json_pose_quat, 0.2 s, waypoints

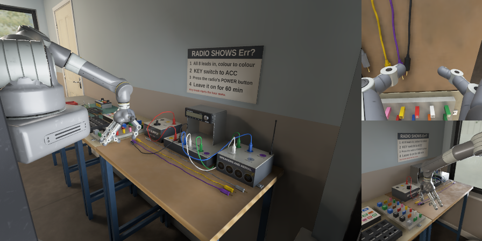R 587 112 905, 0 0 -100, -84 54 0, 64, tips 0 -45 170, 30 125 157, 0 43 172, -30 124 157. Base. Camera -263 -507 1323, 90 32 -29, 34 -94 1
{"arm": {"position": [0.587, 0.112, 0.905], "rotation": [0.001, -0.482, 0.876, 0.001], "gripper": 0.064, "thumb": [0.000, -0.045, 0.170], "index": [0.030, 0.125, 0.157], "middle": [0.000, 0.043, 0.172], "ring": [-0.030, 0.124, 0.157]}, "base": [0.000, 0.000, 0.000]}

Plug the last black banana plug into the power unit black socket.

{"arm": {"position": [0.584, 0.101, 0.888], "rotation": [0.001, -0.441, 0.897, 0.001], "thumb": [0.000, -0.044, 0.169], "index": [0.030, 0.124, 0.157], "ring": [-0.030, 0.124, 0.158]}}
